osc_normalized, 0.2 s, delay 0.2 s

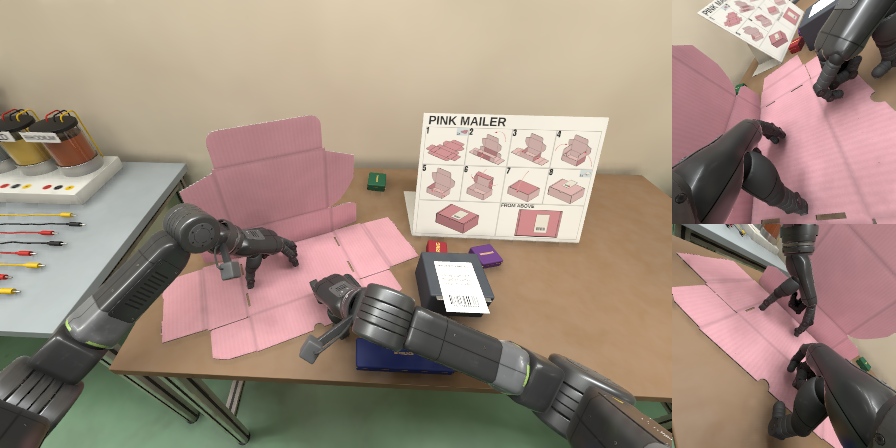R 380 15 8, 10 6 -99, 84 52 12, 29, tips 16 16 107, 16 78 107, 6 43 74, -10 40 66, -21 39 60. L 483 144 16, 2 -2 -100, -59 80 -3, 94, tips 15 8 124, 24 -101 125, 6 -101 126, -10 -40 66, -21 -39 59. Base. Head 0 42. Camera 87 1 543, 72 0 -69, 0 -100 0

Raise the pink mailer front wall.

[-0.005, -0.002, -0.040, 0.002, -0.009, 0.002, 0.39, 0.000, 0.000, 0.000, 0.000, 0.000, 0.000, 0.000, 0.000, 0.000, 0.000, 0.000, 0.000, 0.000, 0.000, 0.000, -0.005, -0.002, 0.003, 0.000, 0.000, 0.000, -0.96, 0.000, 0.000, 0.000, 0.000, 0.000, 0.000, 0.000, 0.000, 0.000, 0.000, 0.000, 0.000, 0.000, 0.000, 0.000, 0.000, 0.000, 0.000, 0.000, 0.000]
